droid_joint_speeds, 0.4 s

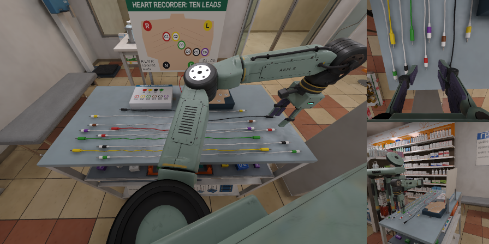R joints 28 105 80 85 -102 -103 -5, 405 -524 967, 4 1 -100, 94 -34 3, 48. Torso joints 619. Base. Camera 228 -28 1344, 60 -23 -76, -36 -93 0

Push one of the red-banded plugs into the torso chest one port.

[0.01, -0.08, 0.02, 0.01, 0.02, 0.06, -0.07, 0.60, 0.000, 0.000, 0.000, 0.000]
